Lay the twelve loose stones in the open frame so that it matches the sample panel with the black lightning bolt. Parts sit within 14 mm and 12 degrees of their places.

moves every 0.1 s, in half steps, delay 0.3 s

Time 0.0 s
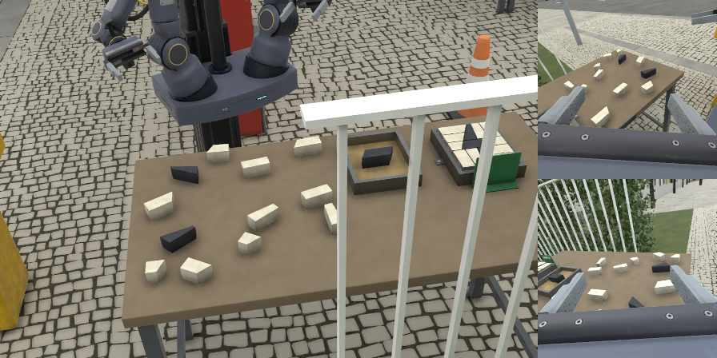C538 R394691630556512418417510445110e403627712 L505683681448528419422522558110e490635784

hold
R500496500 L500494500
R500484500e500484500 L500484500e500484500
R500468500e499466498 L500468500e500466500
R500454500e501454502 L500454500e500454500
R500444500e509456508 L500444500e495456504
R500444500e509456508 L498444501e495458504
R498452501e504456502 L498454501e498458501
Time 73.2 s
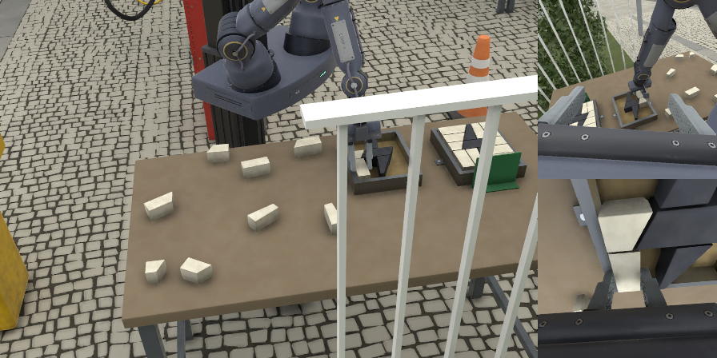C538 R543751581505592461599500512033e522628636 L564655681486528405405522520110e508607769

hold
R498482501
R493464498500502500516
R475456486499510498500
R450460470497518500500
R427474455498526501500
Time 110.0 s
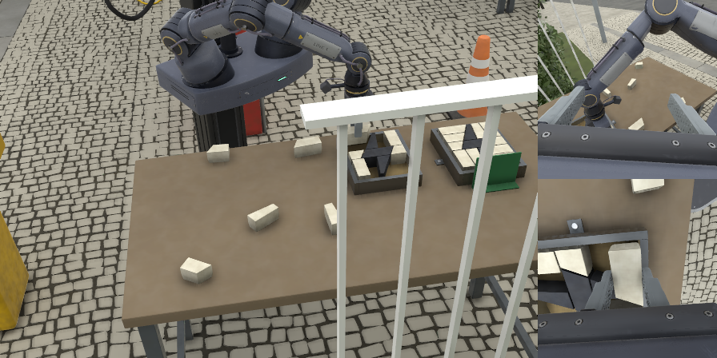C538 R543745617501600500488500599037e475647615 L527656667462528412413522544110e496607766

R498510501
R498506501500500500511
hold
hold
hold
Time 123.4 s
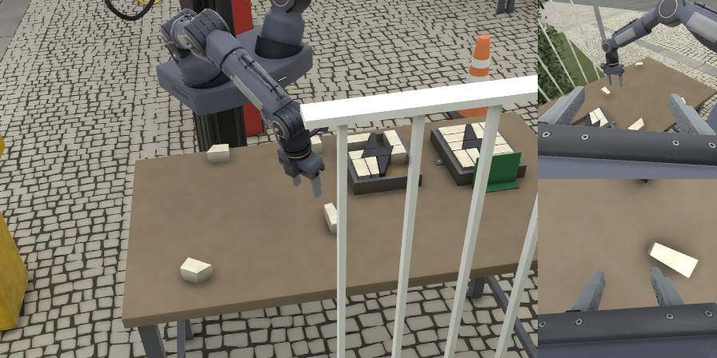C538 R503742550516598514568500426059e448652596 L527655667462528412413522544110e496607766

R414498434504544489500
R414498434504546489500
R414496434503546490500
R413496433502546489500
R413498433500546490500
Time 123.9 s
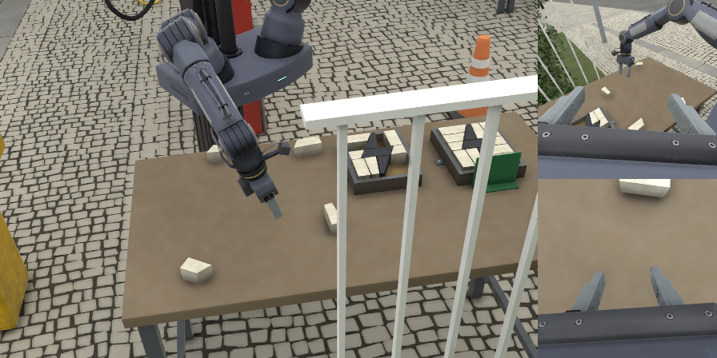C538 R481742533529595510534500406059e432654591 L527656667462528412413522544110e496607766

R414498434500544490500
R414498434499544488500
R411498431499546488500
R415498433497544490500
R425502443497538492500
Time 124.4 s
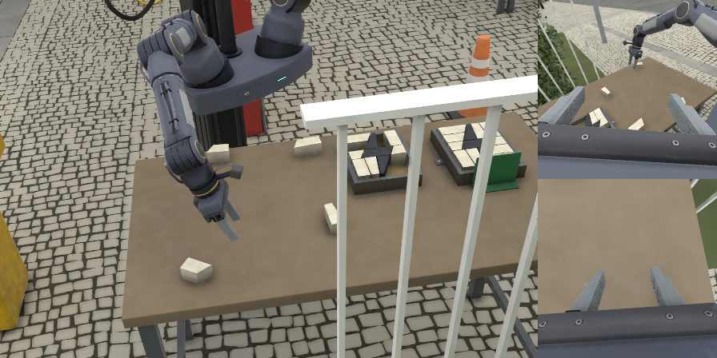C538 R459742515539592498494500400059e419659588 L527655667462528412413522544110e496607766

R434506452497532492500
R454512465496526495500
R472516479498518497500
R487510490
hold
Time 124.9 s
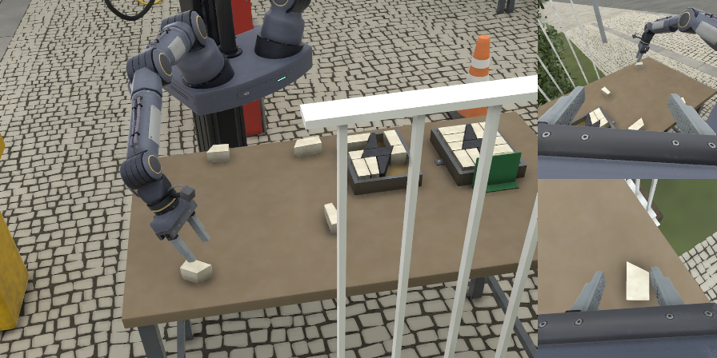C538 R439743500544588482461501408059e411670587 L527655667462528412413522544110e496607766

hold
hold
hold
R502496503
R504496505
R504496505
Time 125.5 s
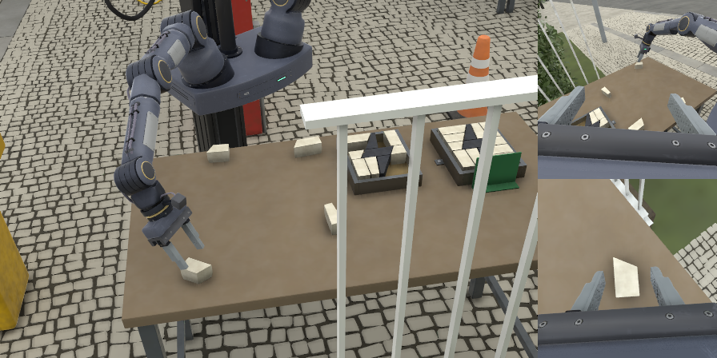C538 R436745498543588479456501410059e410674586 L527655667462528412413522544110e496607766

hold
hold
R501514504
R502530506497502500500
R501536504
R501524502
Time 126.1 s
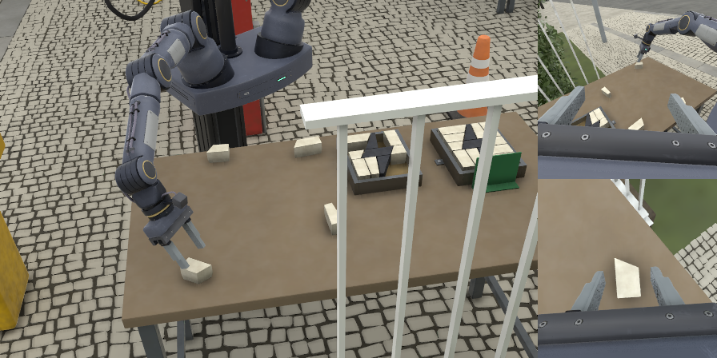C538 R437745498543588479456501410059e410673586 L527655667462528412413522544110e496607766

R501518502
R501514502
hold
hold
hold
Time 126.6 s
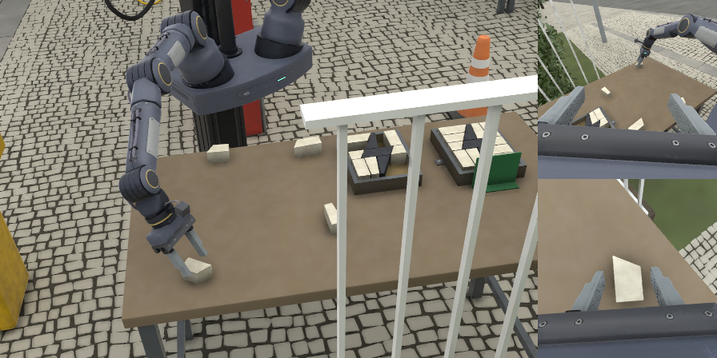C538 R437752498543587478455500411059e410676586 L527655667462528412413522544110e496607766

R501498504500500500460
R500498503500500500460
R500498503500500500460
R500498503500500500460
R501498502500500500460
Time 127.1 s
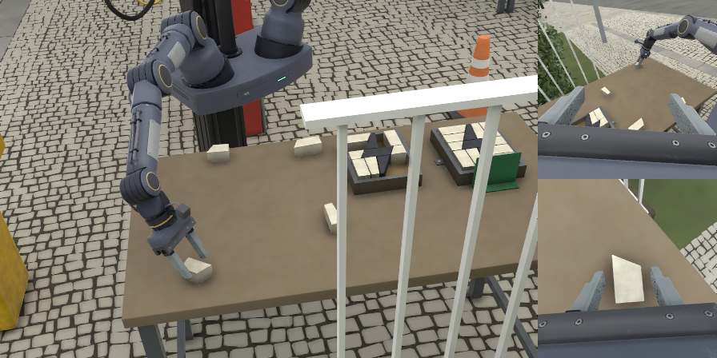C538 R437753499543587478455500411059e410677586 L527655667462528412413522544110e496607766

R501496502500500500490
R501496502500500500490
R500496503500500500490
hold
hold
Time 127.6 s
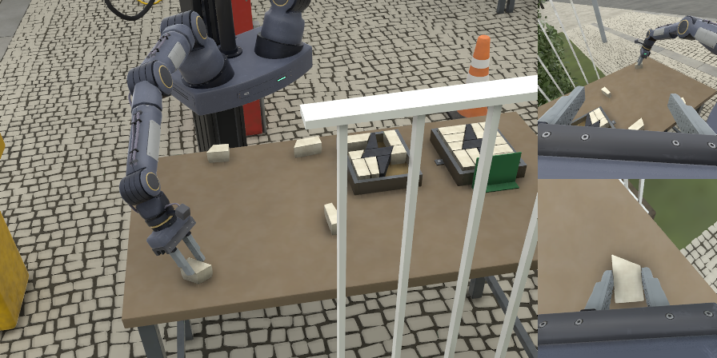C538 R437753498543587478455500411037e410677586 L527655667462528412413522544110e496607766

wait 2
R501482502
R502464503
R505442506498496501500
R511430514498494501500
R532428536500492500500
R554438559500490500500
R573458578500488500500e497404530
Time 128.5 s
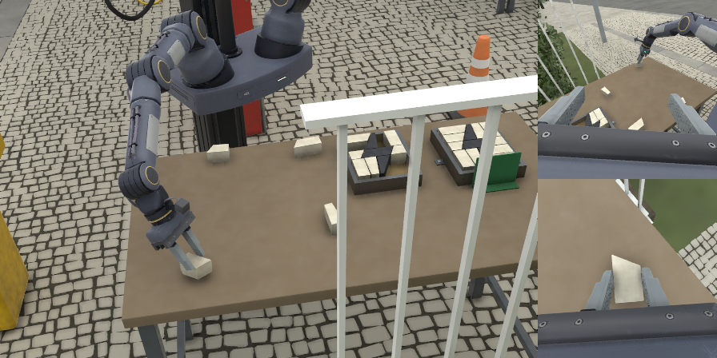C538 R438748499543588478456500410037e410673586 L527655667462528412413522544110e496607766

R578476584500486500500e499424528
R582490586502486499500
R580496585502488499500
R580498585500488500500
R578496584500488500500
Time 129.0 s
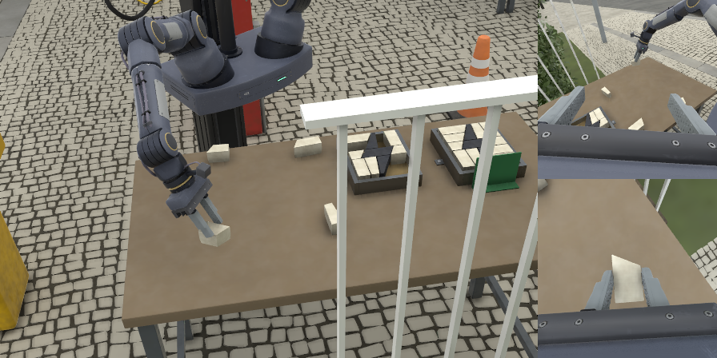C538 R451735513545588482464499407037e409650593 L527656667462528412413522544110e496607766

R580496585500488500500
R580496585502488499500
R579498583500488500500
R577498583500488500500
R578496584500488500500e531482512
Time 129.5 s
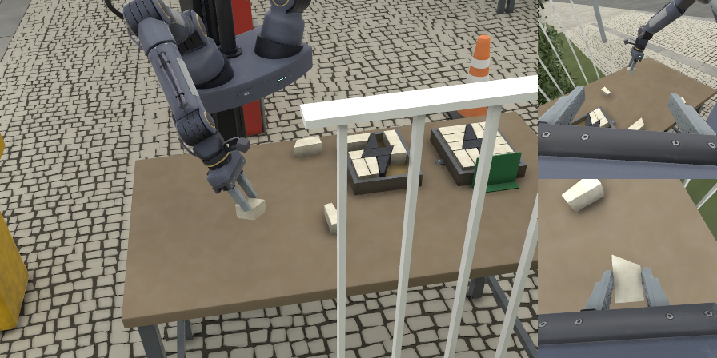C538 R472735534546588487474499403037e414638598 L527655667462528412413522544110e496607766

R580496585500486500500
R580496585500486500500
R580498585502488499500
R578498584502488499500
R580498585500488500500
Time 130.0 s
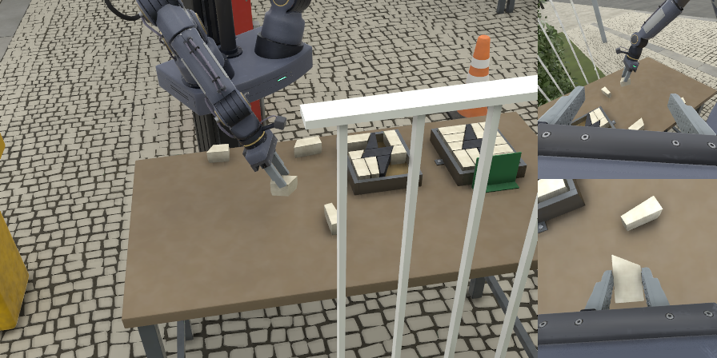C538 R493735555547588492485499401037e423632602 L527655667462528412413522544110e496607766

R579496583500488500500
R579496583500488500500
R579496583499488498500
R578498584500488500500
R578498584500488500500e562502526
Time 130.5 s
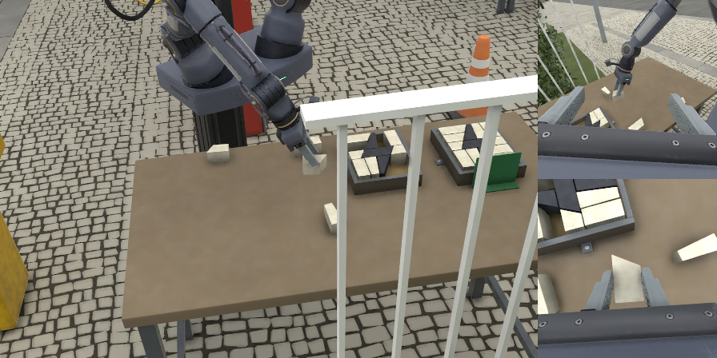C538 R514735576548588498496500400037e437629606 L527656667462528412413522544110e496607766

R575498581500488500500
R568498571499488498500
R556500558499490498500
R541504545
R527506530500496500500
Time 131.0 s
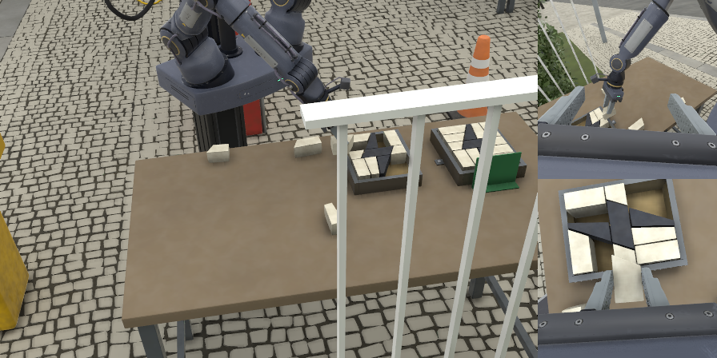C538 R534735598548588503507500400037e453629614 L527655667462528412413522544110e496607766

R512504516
hold
hold
hold
hold
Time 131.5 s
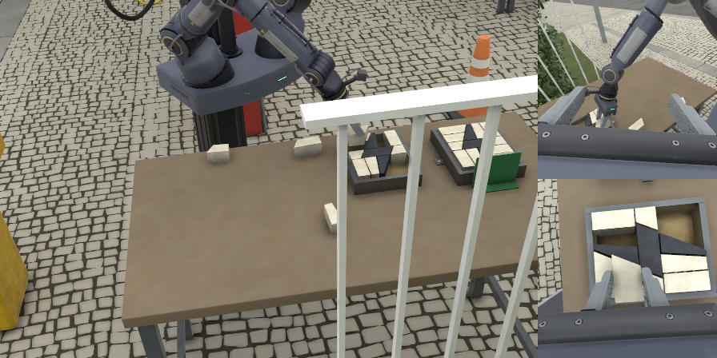C538 R544737608547588505512499401037e462630618 L527656667462528412413522544110e496607766

hold
R496498498
hold
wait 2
R496510501502500499500
R496524501
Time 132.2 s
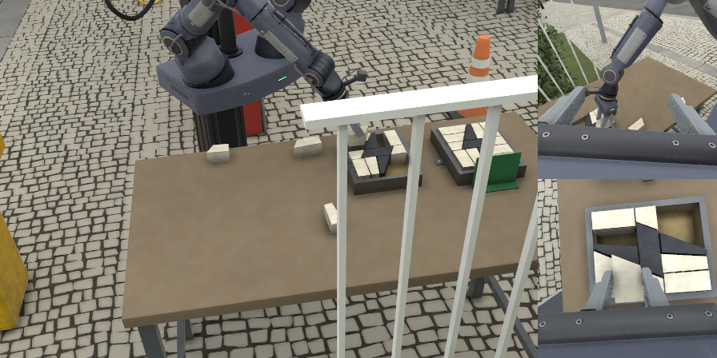C538 R544737608548588505512499401037e462630618 L527656667462528412413522544110e496607766

R496532501
R498528501
R497524500
R497522500
R497518500
R498516501
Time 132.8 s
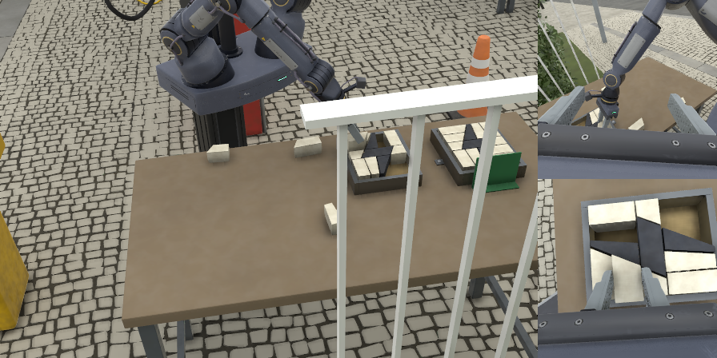C538 R544743608548588506512500401037e464634616 L527656667462528412413522544110e496607766

R498510501
R498506501500500500510
R498502501500500500509
hold
hold
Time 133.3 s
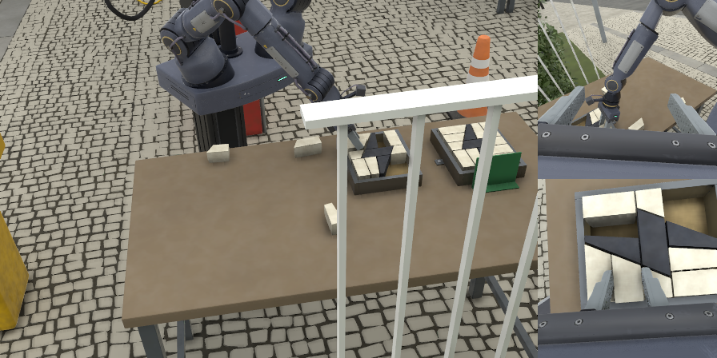C538 R544748608548588506512500401037e465637614 L527656667462528412413522544110e496607766

hold
hold
hold
hold
R497482500
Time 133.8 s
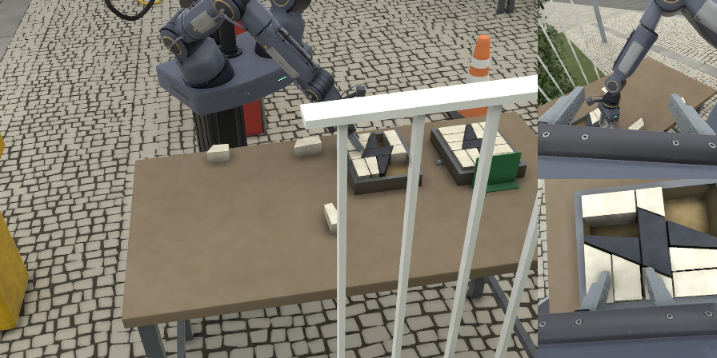C538 R544748608548588506512500401046e465638614 L527656667462528412413522544110e496607766

R492468503500500500514
R470464513500498500500
R445470523500496500500
R424480529500494500500
R413490534500492500500
R406498538500492500500
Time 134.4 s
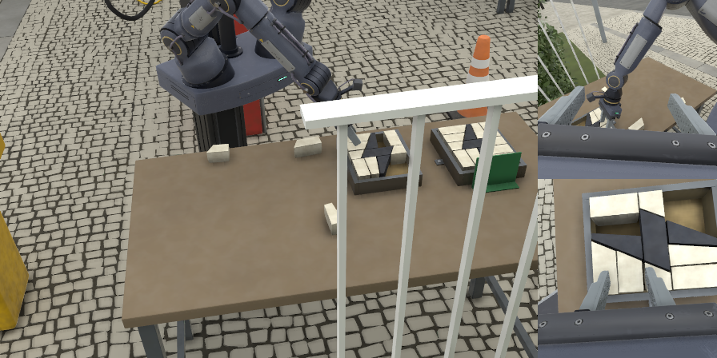C538 R540743609548588506513500401046e463633615 L527656667462528412413522544110e496607766

R406500538500492500500
R418504534500494500500
R431508529500494500500
R451514521
R468516514
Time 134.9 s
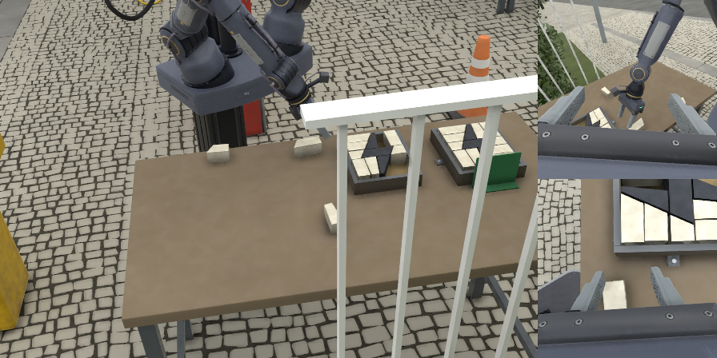C538 R518741618547588509519500402060e448625614 L527656667462528412413522544110e496607766

R485512506501498502500
hold
hold
hold
R501516502
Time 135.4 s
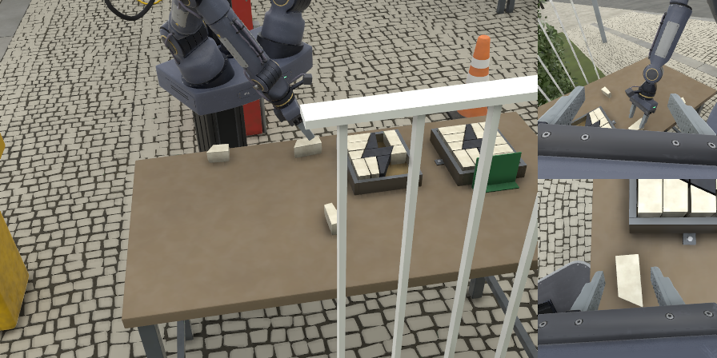C538 R509745621547588510522500402060e442626611 L527656667462528412413522544110e496607766

R501534502
R501540502
R500530500499502498500
R498520501
R497514502
R498508501
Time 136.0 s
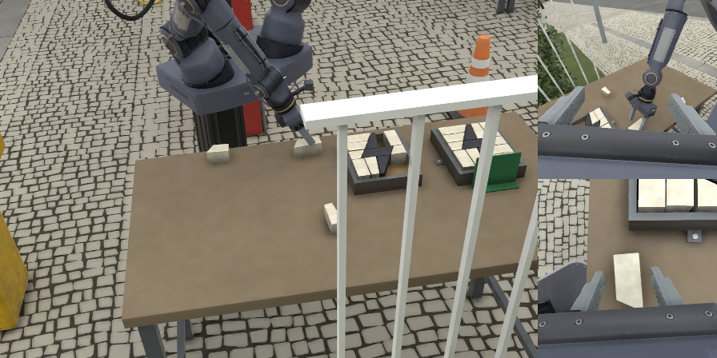C538 R509750621547588511522500402060e445630608 L527656667462528412413522544110e496607766

hold
hold
R498498501500500500460
R498498501500500500460
R498498501500500500460
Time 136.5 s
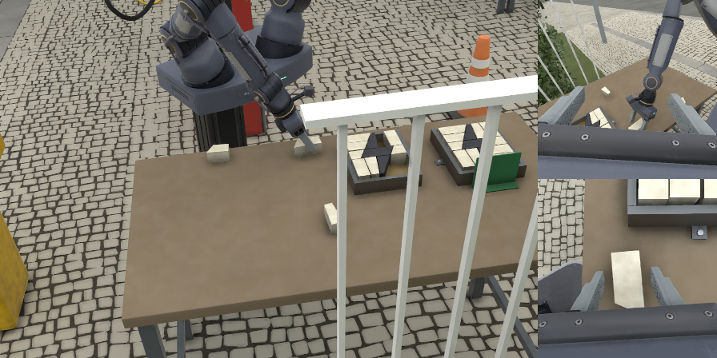C538 R509754621547588510521500402060e446633606 L527656667462528412413522544110e496607766

R500498503500500500460
R500498503500500500461
hold
hold
hold
hold
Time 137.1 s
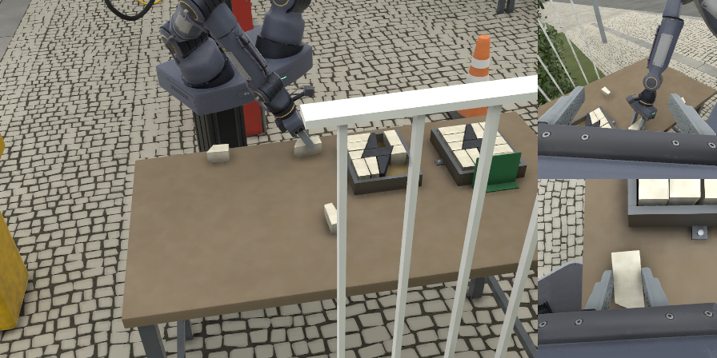C538 R509754622547588510521500402037e446633606 L527656667462528412413522544110e496607766

hold
R498486501
R498470501
R502448499
R508434494
R530430480500502500500e483462530
R553438463e498478521
R573456451499504498500e521498512
R582476446e538516501
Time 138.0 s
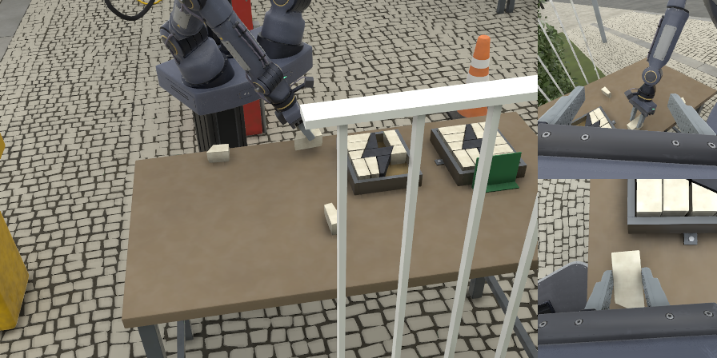C538 R510745621547588510521500402037e443626611 L527655667462528412413522544110e496607766

R587490443499504498500
R587494443
R585496444500504500500
R584496442500504500500
R586496441499504498500
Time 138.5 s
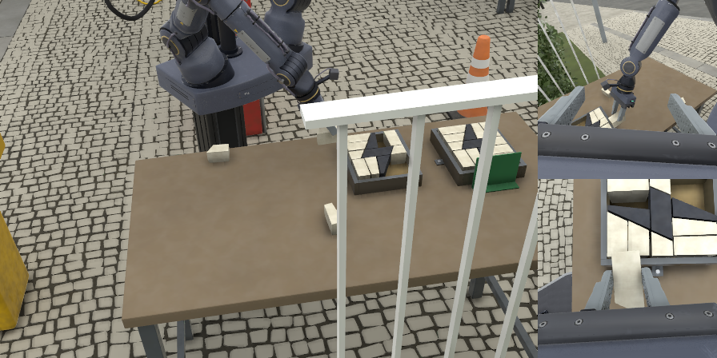C538 R528736609547588509518500402037e449626613 L527656667462528412413522544110e496607766

R587496443499504498500
R587496443499504498500
R583496443499504498500
R575498449e549574496
R561500457
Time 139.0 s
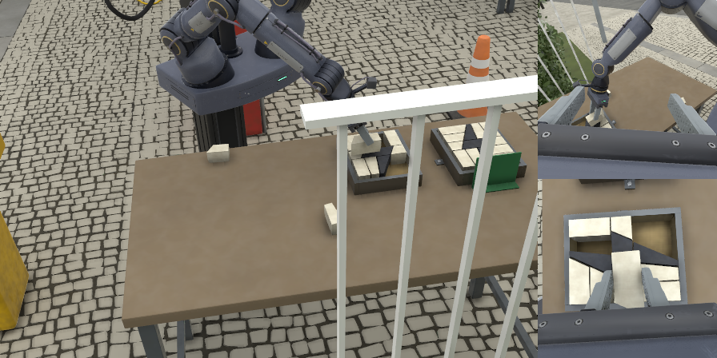C538 R551736594547588508515500401037e464638612 L527656667462528412413522544110e496607766

R543502468499502498500
R530502477
R514500489499502498500
hold
hold
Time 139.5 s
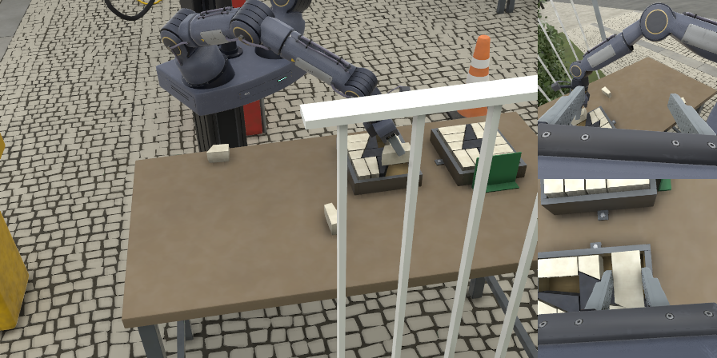C538 R568737582547588507514500401037e476655612 L527656667462528412413522544110e495607767

R497496500
R497500500
R497512500
R494524499
R494532499
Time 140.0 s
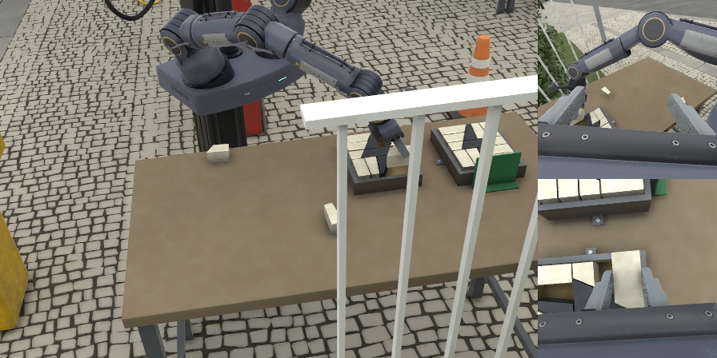C538 R570737581548588506513500401037e478658612 L527656667462528412413522544110e495607767

R497532500
R498532501
R498530501
R497522502
R497516502
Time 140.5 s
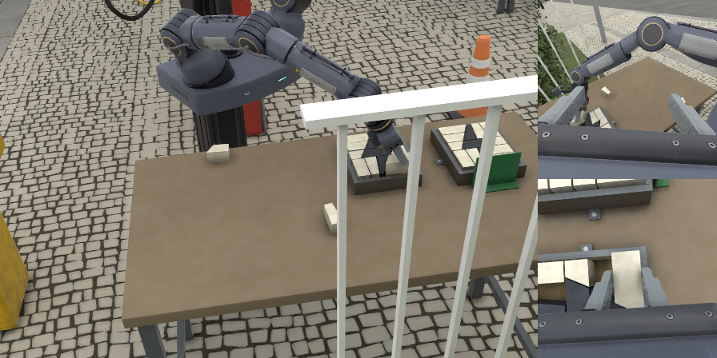C538 R570744580548588506513500401037e479662612 L527656667462528412413522544110e496607767

R497508500
R497506500502502499511
hold
R498500501500500500500
hold
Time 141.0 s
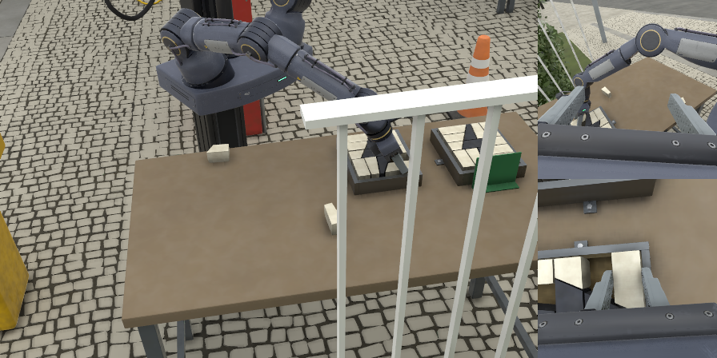C538 R570750581548588506513500401037e479666611 L527656667462528412413522544110e496607767

hold
hold
R496480501
R493462498499500498540
R478452484499498498540
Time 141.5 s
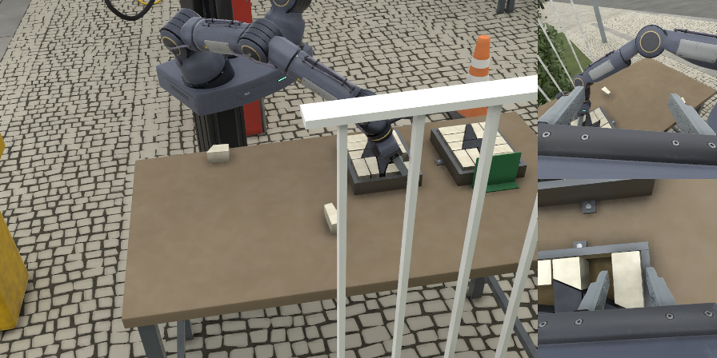C538 R570751580548588506512500401048e480666611 L527656667462528412413522544110e496607767

R455460466500494500540
R432472446500492500540
R419486435500490500530
R413494430501490502500
R412496428500490500500
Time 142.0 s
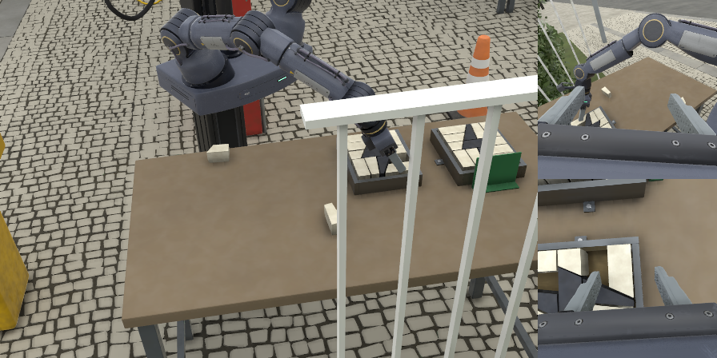C538 R564742576548588507515500401077e475660609 L527656667462528412413522544110e496607766

R413498430500492500500
R411498431500492500500
R413500430500490500500
R413500430500490500500
R426506441500492500500
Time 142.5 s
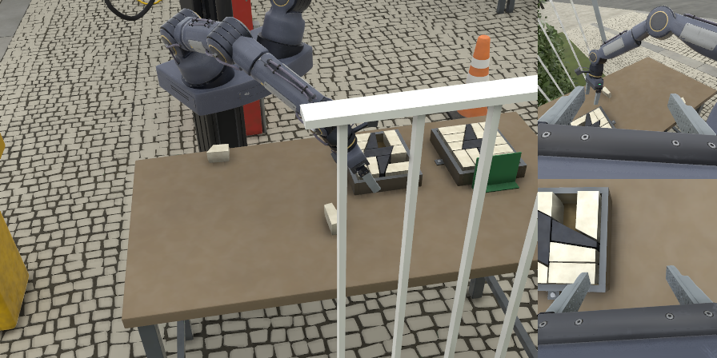C538 R543741558547588511523500403100e461659599 L527656667462528412413522544110e496607766

R439508451500494500500
R455514466500494500500
R470516477
R487510492500498500500
hold
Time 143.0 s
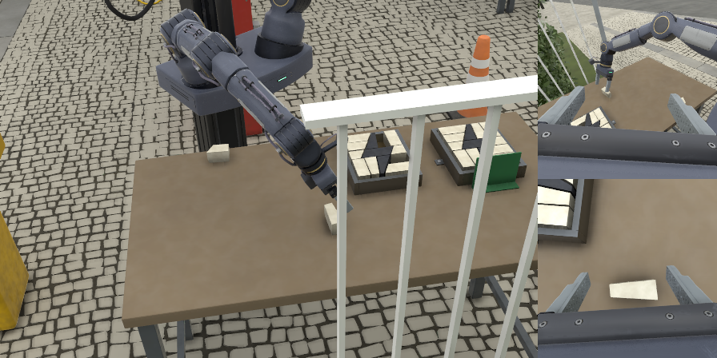C538 R524743542546587514530500405100e451665593 L527655667462528412413522544110e496607767

R498498501
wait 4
R500498503
hold
hold
R500498503
hold
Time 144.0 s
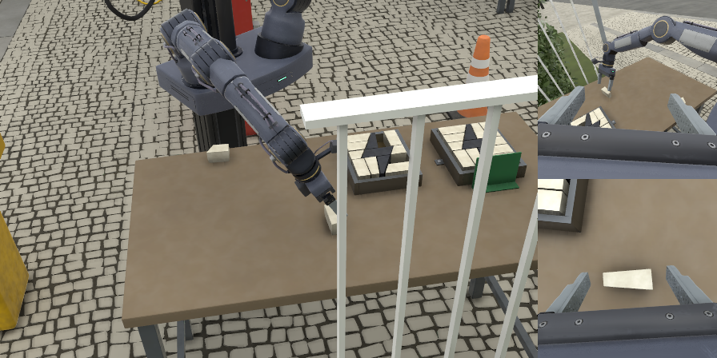C538 R521745540546587515531500405100e450669592 L527655667462528412413522544110e496607767

hold
R500514503
R500530503500500503500
R498536504
R500528503
R498518501
R498512501
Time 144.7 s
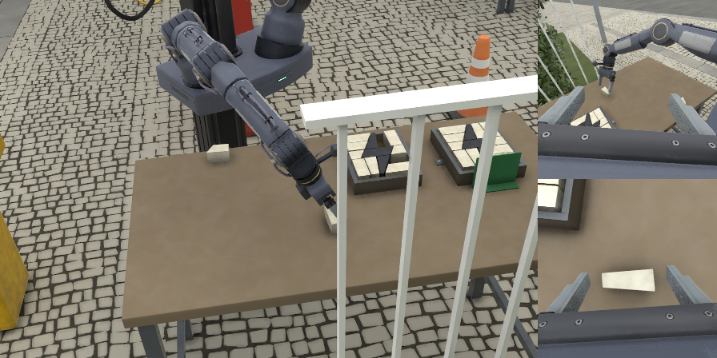C538 R521749540545588515531500405100e451671592 L527655667462528412413522544110e496607767

R498506501
hold
R500498503
R500498503500500500460
R500498503500500500460
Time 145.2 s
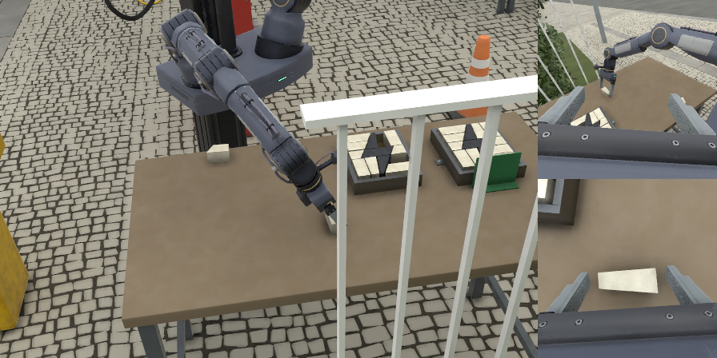C538 R521753540545588515531500405100e452675591 L527655667462528412413522544110e496607767

R500498503500500500460
hold
R498498501500500500460
R498498501500500500460
R498498501500500500490
R498498501499500498490
R498498501499500498490
